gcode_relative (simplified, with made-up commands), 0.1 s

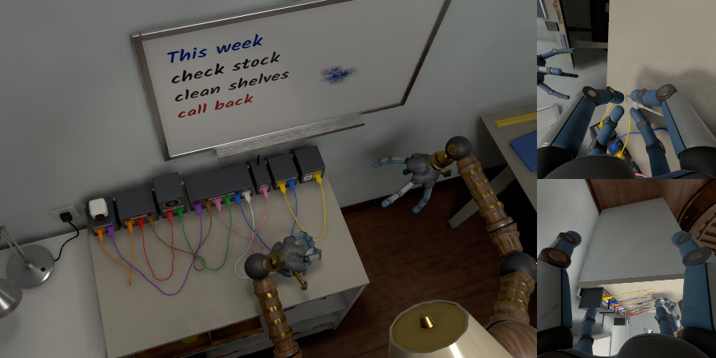R 744 -405 94, 9 49 -86, -59 73 36, 195, tips 0 -110 179, 109 0 179, 0 109 179, -109 0 179. L 614 -36 53, 22 -75 -62, -80 23 -56, 24, tips 0 24 177, 19 0 175, 0 -20 175, -23 -1 178. Base. Camera 67 357 1755, 44 -17 -88, -29 -96 4

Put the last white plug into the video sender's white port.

T2 G91 G1 X0.0 Y-0.4 Z0.4 A0.0 B0.0 C0.0 S21.0
